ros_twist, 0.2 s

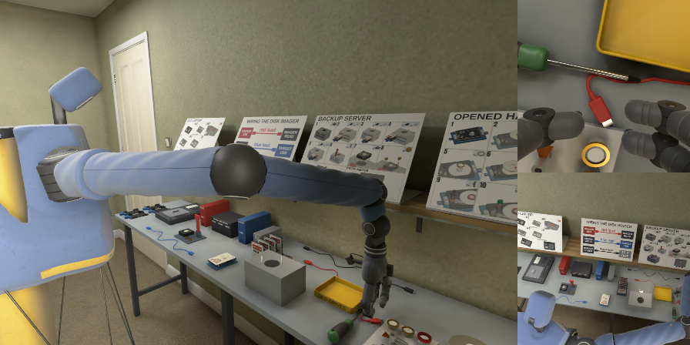R 828 -712 42, 2 -1 -100, 92 39 2, 34, tips 0 -29 158, 15 27 160, -15 28 160. Base. Camera 143 -1267 621, 47 86 -18, 87 -48 -3

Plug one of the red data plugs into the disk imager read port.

twist: {linear: {x: -0.005, y: -0.006, z: -0.051}, angular: {x: -0.03, y: 0.03, z: 0.57}}
gripper: {position: 0.034}
thumb: {thumb_x: 0.000, thumb_y: 0.000, thumb_z: 0.000}
index: {index_x: 0.000, index_y: 0.000, index_z: 0.000}
middle: {middle_x: 0.000, middle_y: 0.000, middle_z: 0.000}
cmd_vel: {linear: {x: 0.000, y: 0.000}, angular: {z: 0.00}}
